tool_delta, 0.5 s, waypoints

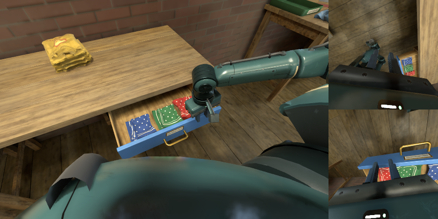R 147 468 332, 19 98 10, -89 21 -41, 29. L -421 212 6, 2 100 9, 14 -9 99, 29. Base. Head -25 52. Camera 1306, 0 79 62, 100 0 0

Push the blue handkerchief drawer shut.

R505509528491479502483 L500500500500499501500 B500500500
